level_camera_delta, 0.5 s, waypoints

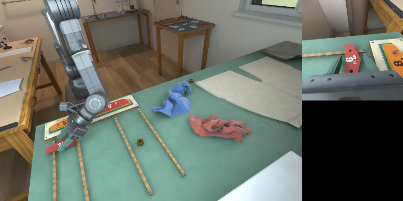R -400 501 406, -73 57 -37, -45 0 89, 59. Base. Camera 1302, -5 61 79, 100 8 0

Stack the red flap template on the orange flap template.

R499501500500500500478 B500500500
